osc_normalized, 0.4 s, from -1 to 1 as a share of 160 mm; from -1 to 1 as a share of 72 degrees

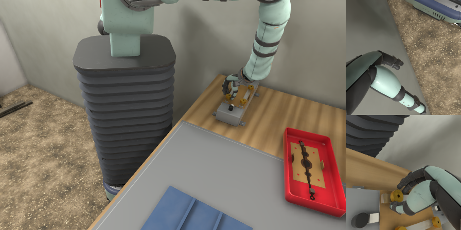R 376 -187 839, 1 1 -100, -22 98 1, 28, tips 13 19 105, 20 59 105, 5 59 105. L -102 384 500, -68 30 -67, -70 0 71, 81, tips 13 10 103, 18 -89 104, 3 -89 105. Base. Camera -2 -906 1366, 15 75 -64, 98 -17 3

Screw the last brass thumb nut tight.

[-0.008, -0.007, -0.001, 0.002, -0.003, 0.698, 0.31, 0.000, 0.000, 0.000, 0.000, 0.000, 0.000, 0.000, 0.000, 0.000, 0.000, 0.000, 0.000, 0.000, 0.000, 0.000, -1.00, 0.000, 0.000, 0.000, 0.000, 0.000, 0.000, 0.000, 0.000, 0.000, 0.000, 0.000, 0.000]
